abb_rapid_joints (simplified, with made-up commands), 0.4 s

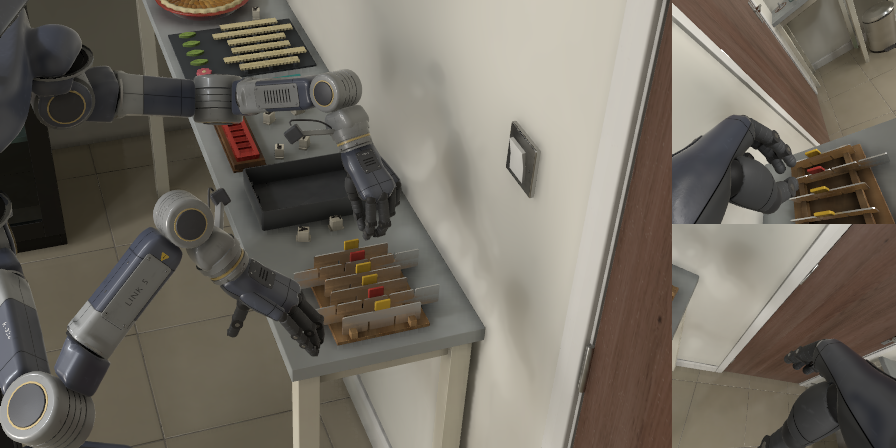R joints 50 80 -55 103 60 -99 38, 517 -239 245, 0 0 -100, 100 0 0, 96, tips 15 -12 123, 21 106 124, 4 106 125, -13 107 122, -28 104 102. L joints 29 74 -57 68 78 -75 -22, 623 107 174, 4 -7 -100, -61 78 -8, 10, tips 15 -35 124, 23 -60 125, 6 -60 125, -10 -40 66, -22 -39 60. Torso joints 569. Base. Camera 705 -1378 1350, -7 78 -62, 99 10 1
T_ROB_R: MoveAbsJ [50.5,80.1,-54.9,102.9,60.0,-98.5,37.5], v10, fine, tool0;
T_ROB_R: g_MoveTo 96.0;
T_ROB_R: Set_thumb [14.9,-12.0,123.1];
T_ROB_R: Set_index [21.1,105.6,124.2];
T_ROB_R: Set_middle [3.9,106.3,125.3];
T_ROB_R: Set_ring [-12.5,106.7,121.6];
T_ROB_R: Set_little [-28.1,104.4,102.2];
T_ROB_L: MoveAbsJ [29.3,74.3,-56.8,68.2,77.5,-74.5,-22.4], v10, fine, tool0;
T_ROB_L: g_MoveTo 9.7;
T_ROB_L: Set_thumb [14.8,-35.2,123.8];
T_ROB_L: Set_index [23.3,-59.7,125.0];
T_ROB_L: Set_middle [6.0,-60.1,124.6];
T_ROB_L: Set_ring [-10.0,-39.7,66.2];
T_ROB_L: Set_little [-21.6,-39.1,59.8];
Set_torso [568.6];
Set_base [0.0,0.0,0.0];

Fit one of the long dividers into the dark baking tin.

T_ROB_R: MoveAbsJ [50.5,80.2,-54.8,102.9,60.1,-98.6,37.6], v10, fine, tool0;
T_ROB_L: MoveAbsJ [22.4,73.0,-56.3,56.4,82.9,-72.8,-39.9], v150, fine, tool0;
T_ROB_L: g_MoveTo 12.4;
T_ROB_L: Set_thumb [14.6,-33.1,124.4];
T_ROB_L: Set_index [23.4,-60.7,125.2];
T_ROB_L: Set_middle [6.0,-60.9,124.9];
T_ROB_L: Set_ring [-10.2,-39.8,66.6];
T_ROB_L: Set_little [-21.4,-39.2,60.2];
Set_base [0.0,0.1,0.0];
